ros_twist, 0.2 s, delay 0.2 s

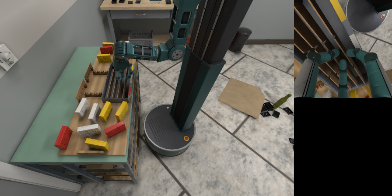R 348 -123 920, -4 0 -100, -13 99 0, 22, tips 0 -19 153, 17 10 152, -17 10 152. Base. Camera 444 517 1505, -22 -58 -78, -93 37 -1

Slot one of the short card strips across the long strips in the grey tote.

twist: {linear: {x: 0.226, y: -0.016, z: 0.018}, angular: {x: 0.00, y: 0.00, z: 0.96}}
gripper: {position: 0.022}
thumb: {thumb_x: 0.000, thumb_y: 0.000, thumb_z: 0.000}
index: {index_x: 0.000, index_y: 0.000, index_z: 0.000}
middle: {middle_x: 0.000, middle_y: 0.000, middle_z: 0.000}
cmd_vel: {linear: {x: 0.000, y: 0.000}, angular: {z: 0.00}}
